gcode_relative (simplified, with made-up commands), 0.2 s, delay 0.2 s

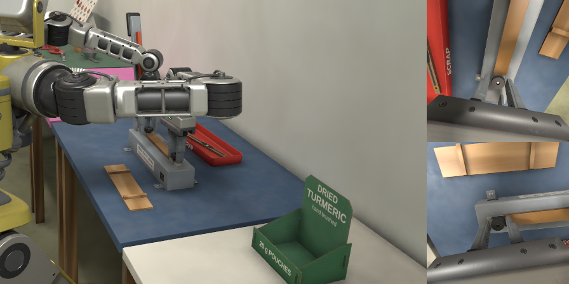R 386 -218 87, 0 0 -100, 37 93 0, 34. L 493 -20 85, 0 0 -100, -89 46 0, 34. Base. Camera -693 -1089 640, 77 54 -35, 59 -80 8

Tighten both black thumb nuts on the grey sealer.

T1 G91 G1 X0.0 Y0.0 Z0.0 A0.0 B0.0 C0.7 S24.0
T2 G91 G1 X-0.2 Y0.3 Z-0.2 A0.0 B0.0 C0.8 S24.2
